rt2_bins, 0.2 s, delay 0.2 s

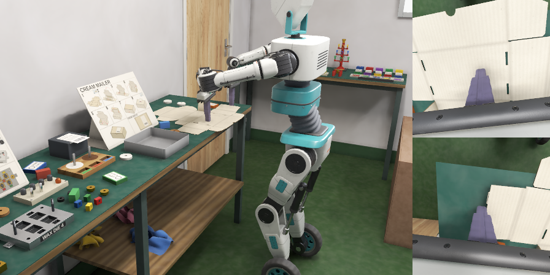R 506 -252 14, 0 -1 -100, -3 100 -1, 0. L 492 62 15, 1 -17 -99, -4 99 -17, 0. Base. Camera -543 1942 696, 46 -82 -34, -87 -49 1

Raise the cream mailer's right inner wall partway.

0 128 136 147 128 128 128 254 128 128 128 128 128 128 255 128 128 128
